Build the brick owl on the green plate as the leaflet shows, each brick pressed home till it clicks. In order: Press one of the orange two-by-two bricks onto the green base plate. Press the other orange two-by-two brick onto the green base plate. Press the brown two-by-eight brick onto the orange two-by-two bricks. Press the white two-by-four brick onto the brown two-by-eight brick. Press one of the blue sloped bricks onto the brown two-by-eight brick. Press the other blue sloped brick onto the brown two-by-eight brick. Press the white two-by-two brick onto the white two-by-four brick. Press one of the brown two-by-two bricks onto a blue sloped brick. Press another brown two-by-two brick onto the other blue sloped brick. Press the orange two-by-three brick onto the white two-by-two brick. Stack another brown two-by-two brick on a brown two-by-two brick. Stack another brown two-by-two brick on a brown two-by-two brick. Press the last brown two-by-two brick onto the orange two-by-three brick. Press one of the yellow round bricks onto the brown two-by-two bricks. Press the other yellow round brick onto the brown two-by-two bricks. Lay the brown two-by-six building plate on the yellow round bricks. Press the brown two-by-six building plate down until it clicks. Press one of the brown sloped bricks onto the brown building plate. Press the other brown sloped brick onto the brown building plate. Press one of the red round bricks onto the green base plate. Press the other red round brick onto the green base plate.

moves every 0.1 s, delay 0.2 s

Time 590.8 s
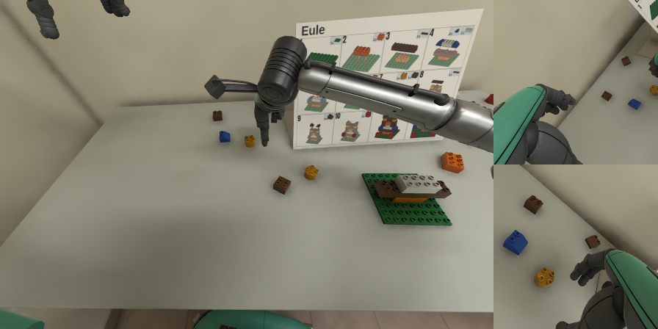C550 R502577343500600500497500600057t515510624i523583625m507583625r490541566l479539559e582539277 L443513332500600500466500406096t515512623i521394624m504394625r487393622l472396602e383520270 E511533

R457506523
R463506520e457490506
R471506516e464488503
R481505512e475495500
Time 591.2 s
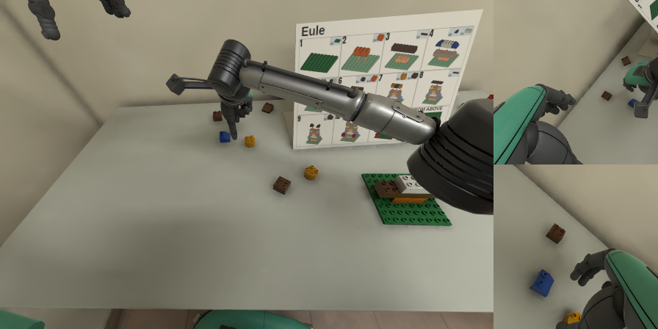C550 R483580353500600500495500600057t515510624i523583625m507583625r490541566l479539559e560539283 L443513332500600500466500406096t515512623i521394624m504394625r487393622l472396602e383520270 E511533

R489506508
R495504504
hold
R501500500500499500500
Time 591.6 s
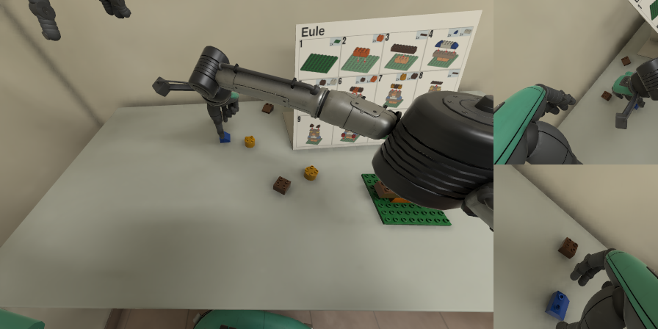C550 R475583357500600500496500600057t515510624i523583625m507583625r490541566l479539559e548536283 L443513332500600500466500406096t515512623i521394624m504394625r487393622l472396602e383520270 E511533

R501500500
hold
R500500500t500503500i500497500m499497500
R500506499t500505500i500495500m499495500
R500512499500499500500t500505500m500495500
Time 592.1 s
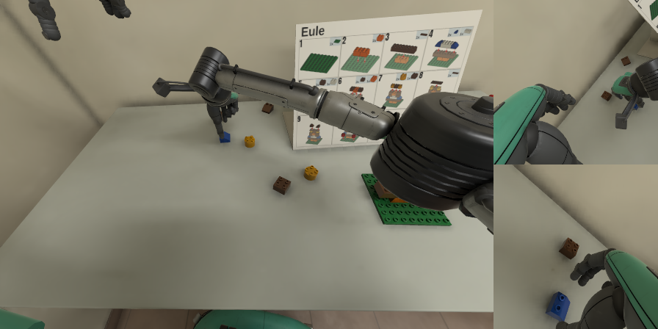C550 R475583358500600500495500600057t515510624i523583625m507583625r490541566l479539559e547536283 L443513332500600500466500406096t515512623i521394624m504394625r487393622l472396602e383520270 E511533

R500515499500498500500t500504500i500495500m500495500
R501514499t500504500i500495500m500495500
R500511499t500504500i500495500m500495500
R500507499t500504500i500495500m500495500
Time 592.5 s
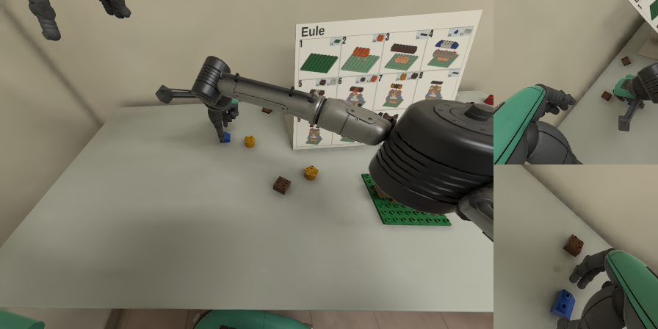C550 R475587357500600500493500600047t515516624i523577625m506577625r490541566l479539559e547539283 L443513332500600500466500406096t515512623i521394624m504394625r487393622l472396602e383520270 E511533

R500504500t500504500i500495500m500495500
R500502500t500504500i500495500m500495500
Rt500505500i500495500m500495500
Rt500505500i500495500m500495500
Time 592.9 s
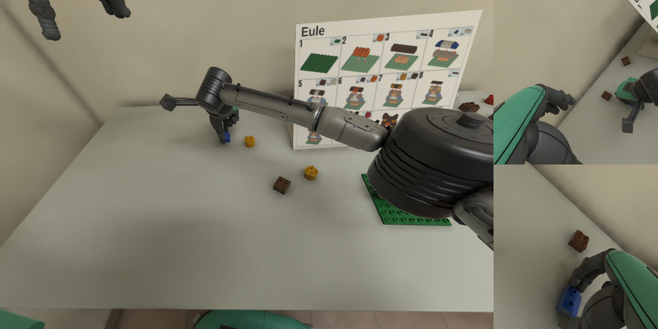C550 R475591357500600500493500600035t515520624i523571625m506570625r490541566l479539559e548541283 L443513332500600500466500406096t515512623i521394624m504394625r487393622l472396602e383520270 E511533

Rt500500499i500495500m500499500
R501499500t501514497i500494498m500494497r500500499l500500499
R501494500t503529491i499488496m500488494r500500497l500500497
R502487499t504539485i498483494m499483492l501500497
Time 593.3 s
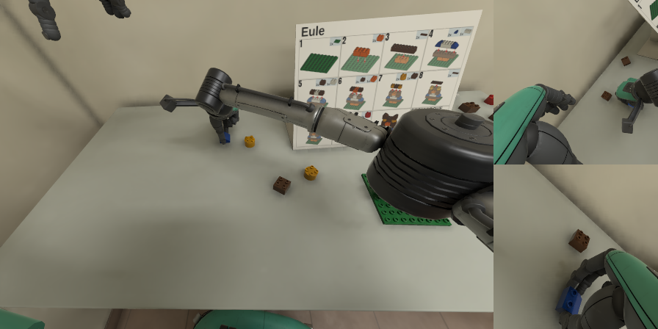C550 R475591357500600500493500600029t515522625i523566626m506566626r490541566l479539559e547541283 L443513332500600500466500406096t515512623i521394624m504394625r487393622l472396602e383520270 E511533

R507480496i497483494r500500497
R515477492t504537485i497481493m499482492r500500497l501501498e522488502
R527477487500501501500l500500498e536489500
R536480483r500500497l500500498e544492497
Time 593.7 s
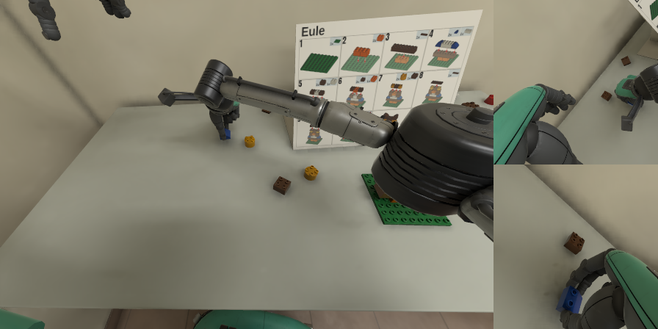C550 R477586357500600500493500600025t515525624i524566625m506566625r490540563l479539557e550539283 L443513332500600500466500406096t515512623i521394624m504394625r487393622l472396602e383520270 E511533

R543481479l500500498e549493493
R547483476499501499500r500501497l500501498
R550484476
R550486476499501500500
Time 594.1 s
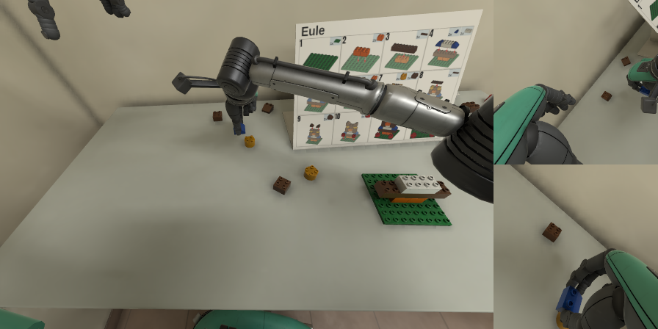C550 R490578350499600501494499600025t515525624i524565625m507565625r491540559l479540554e567535282 L443513332500600500466500406096t515512623i521394624m504394625r487393622l472396602e383520270 E511533

R551489475499501500500r499501498l500501498e548497477
R551491475499502500500e546496473
R551493475e544497469
R551494475499501499500
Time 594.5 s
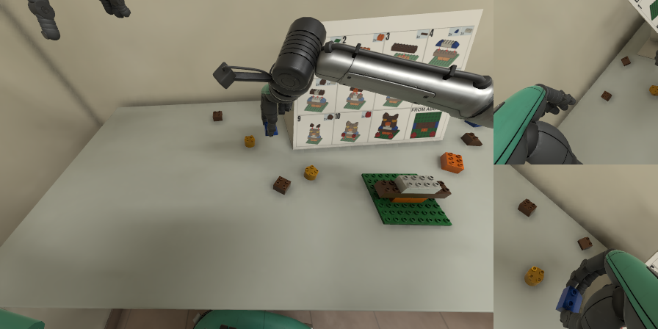C550 R512571340499600501496499600025t515525624i524565625m507565625r490542557l478541552e589534274 L443513332500600500466500406096t515512623i521394624m504394625r487393622l472396602e383520270 E511533

R552496475499501499500
R552498475499501500500
R552500475499501500500
R551500475499501500500e530497451
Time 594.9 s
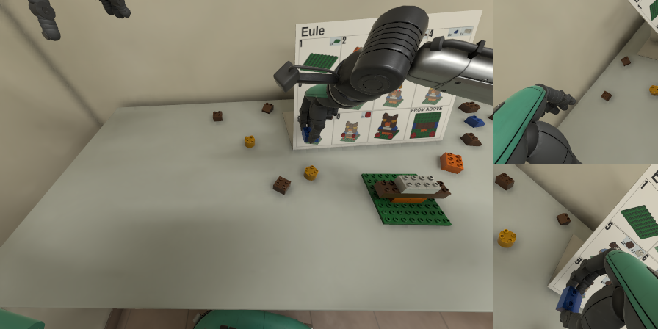C550 R534569330500600501498499600025t515525624i524565625m507565625r490542556l478542551e607533260 L443513332500600500466500406096t515512623i521394624m504394625r487393622l472396602e383520270 E511533

R551499475499501500500
R551499475499502500500
R551500475
R551501475500501499500
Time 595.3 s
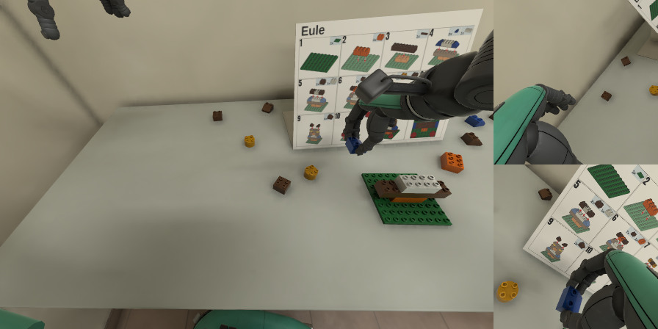C550 R553569320500600501499499600025t515525624i524565625m507565625r490542556l478542551e620533238 L443513332500600500466500406096t515512623i521394624m504394625r487393622l472396602e383520270 E511533

R549500477500501499500
R546501478
R540501481499501500500
R532503484
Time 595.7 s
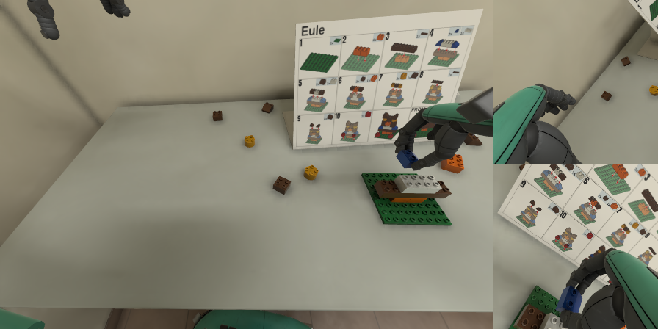C550 R577569309500600501501499600025t515525624i524565625m507565625r490542556l478542551e626532214 L443513332500600500466500406096t515512623i521394624m504394625r487393622l472396602e383520270 E511533

R522506489500501500500t505537485r500501500
R513508494
R506505497
hold
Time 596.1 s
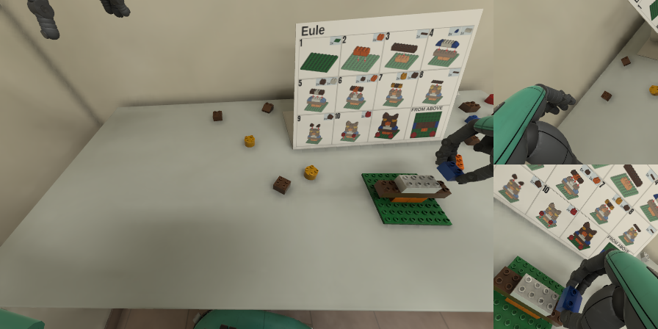C550 R591570302500600500502500600025t515525624i524565625m507565625r490542556l478542551e625530199 L443513332500600500466500406096t515512623i521394624m504394625r487393622l472396602e383520270 E511533

hold
hold
R499503502499501501500
R499506502
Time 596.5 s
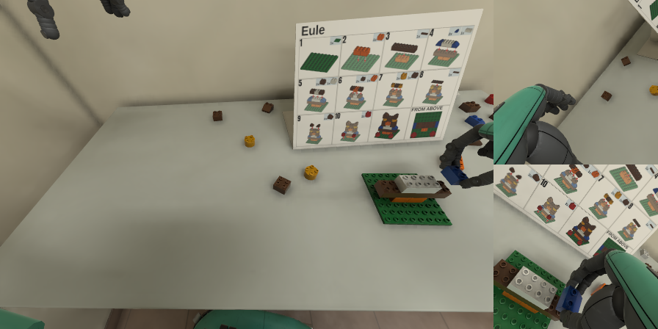C550 R593572301500600500503500600025t515525624i524565625m507565625r490543556l478542551e625529198 L443513332500600500466500406096t515512623i521394624m504394625r487393622l472396602e383520270 E511533

R499509501499501501500
R499510500
R498511500
R498510499
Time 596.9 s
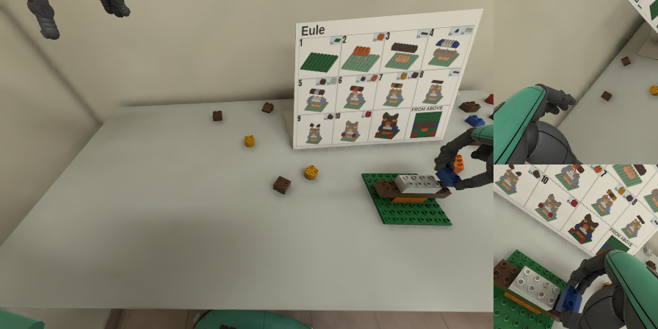C550 R592575302498600499504501600025t515525624i524565625m507565625r490543556l478542551e625530199 L443513332500600500466500406096t515512623i521394624m504394625r487393622l472396602e383520270 E511533

R498508499
R500506500
R500504501
R500502502
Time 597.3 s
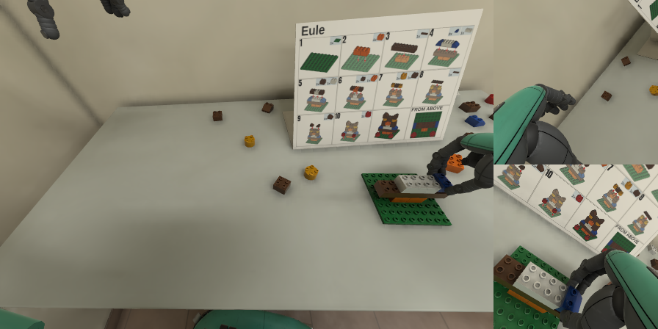C550 R592579302498600499504501600025t515525624i524565625m507565625r490543556l478542551e625530199 L443513332500600500466500406096t515512623i521394624m504394625r487393622l472396602e383520270 E511533

R500506501
R500510499
R500510498
hold
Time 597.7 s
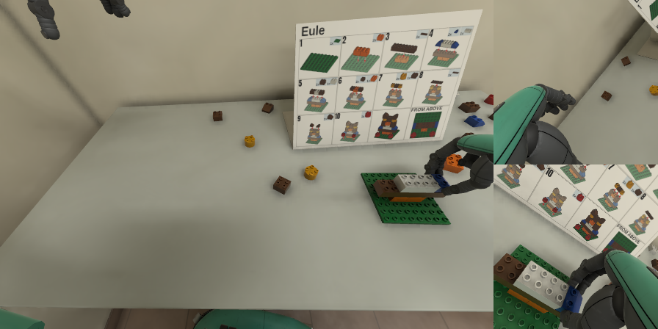C550 R592580302499600499504501600025t515525624i524565625m507565625r490543556l478542551e625530200 L443513332500600500466500406096t515512623i521394624m504394625r487393622l472396602e384520270 E511533

hold
R500503499t503520494i499490497m499491497
R500499499t501500500i500499500m500499500
R500498499t500499500i500501500m500501500
R500497499t500499500i500501500m500501500
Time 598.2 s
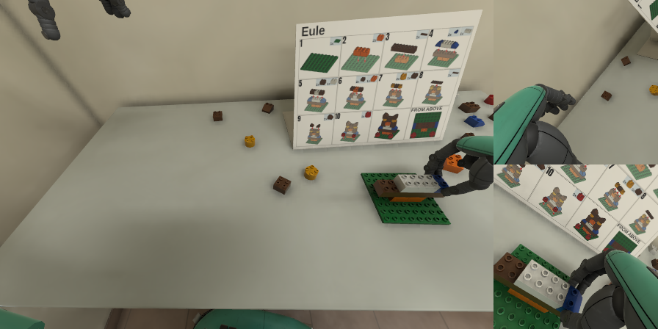C550 R592580302499600500504500600026t515525624i524566625m507566625r490543556l478542551e625530199 L443513332500600500466500406096t515512623i521394624m504394625r487393622l472396602e384520270 E511533

R500491499t500499500i500502500m500502500
R503484500500501500500t500498500i500503500m500502500
R516482499500506500500t500493500i500508500m500508500r500500503l500499503
R529485497500511500500t500489500i500513500m500513500r500499504
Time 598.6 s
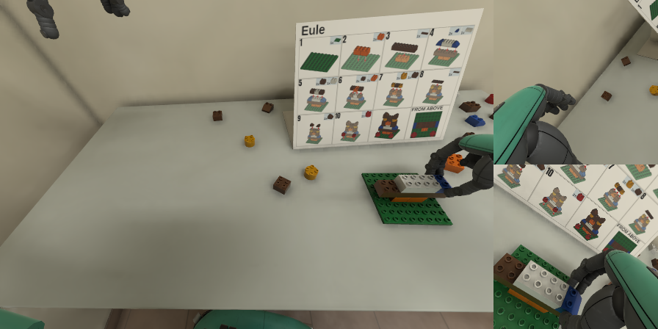C550 R592578302498600499504501600031t515522624i524568625m507568625r490543556l478542551e625530199 L443513332500600500466500406096t515512623i521394624m504394625r487393622l472396602e383520270 E511533

R541490496500515500500i500512500m500512500r500498507l501498506e498499487
R548495496501517499500e498501487
R548499496500517499500r500501503l500500503
R546499495500517499500r500500502l500500502
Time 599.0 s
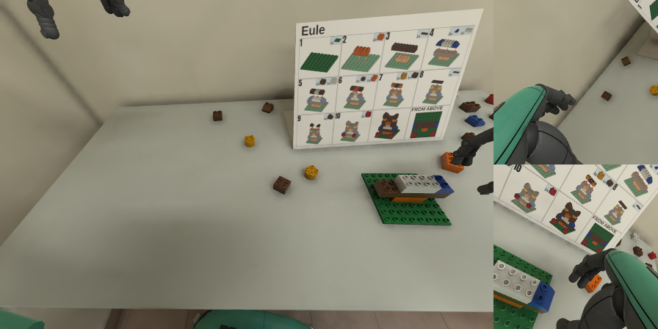C550 R603572301498600499518501598053t515512625i524580626m507580625r490541561l478540555e624529195 L443513332500600500466500406096t515512623i521394624m504394625r487393622l472396602e383520270 E511533

R540500496500515499500r500500502l500500502
R532500497500512499500r500499502
R523501498500509499500
R516502498500506499500
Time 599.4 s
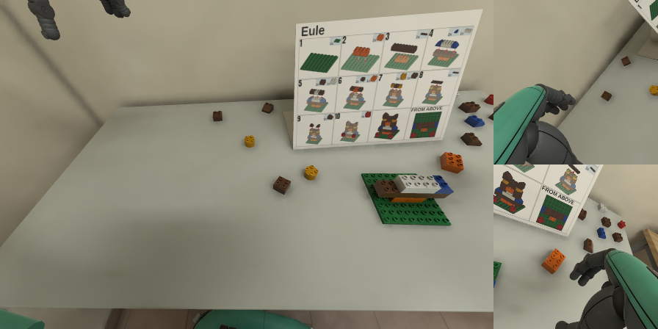C550 R622572299499600500542500591057t515511624i524583625m507582625r490541565l478539559e624529192 L443513332500600500466500406096t515512623i521394624m504394625r487393622l472396602e383520270 E511533

R508501499
hold
hold
hold
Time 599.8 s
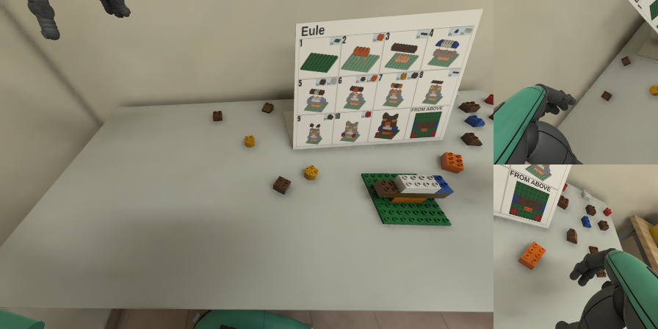C550 R630573299500600500550500587057t515510624i524583625m507582625r490540566l478539559e623529192 L443513332500600500466500406096t515512623i521394624m504394625r487393622l472396602e383520270 E511533

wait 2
B499497502
B499492506
B498486510
B497480514
B495475518
